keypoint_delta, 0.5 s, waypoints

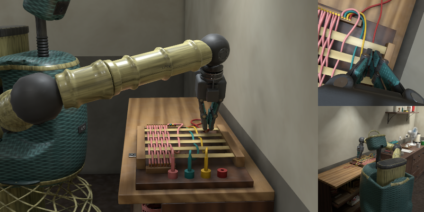R 145 352 1148, -1 96 27, 100 0 5, 6. Base. Camera 432, 0 26 97, 100 0 0

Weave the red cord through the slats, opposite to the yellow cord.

R503517432501463576492463576 B500500500
